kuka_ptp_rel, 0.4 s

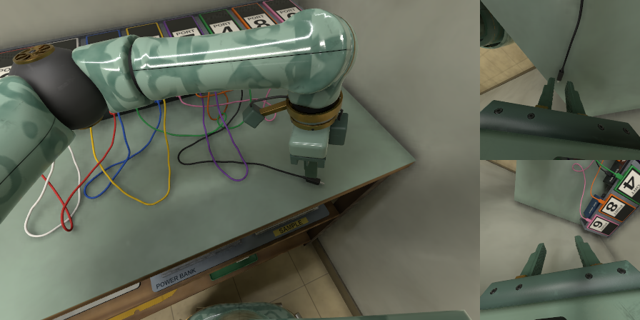R joints 155 26 -117 69 161 -125 113, 579 -232 1192, 21 -14 -97, 57 82 0, 55. L joints 97 -4 -83 92 118 -100 15, 402 -144 879, -9 -24 -97, 93 -36 0, 21. Torso joints 204. Base. Head -3 57. Camera 198 -3 1223, 54 -3 -84, -5 -100 0

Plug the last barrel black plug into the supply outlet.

L: PTP_REL {A1 -1.85, A2 -0.57, A3 -0.70, A4 -1.00, A5 -1.82, A6 0.62, A7 -1.90}
